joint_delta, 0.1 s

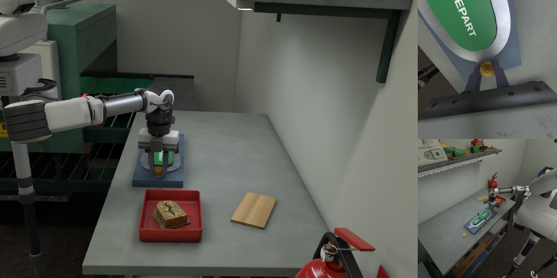R joints 78 107 -82 125 109 -87 144, 613 -86 47, 0 0 -100, 99 -12 0, 29. Torso joints 525. Base. Camera 686 -1203 607, 6 92 -38, 100 -4 5

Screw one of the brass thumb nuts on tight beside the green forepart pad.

R498502499500500499501511 B500500500
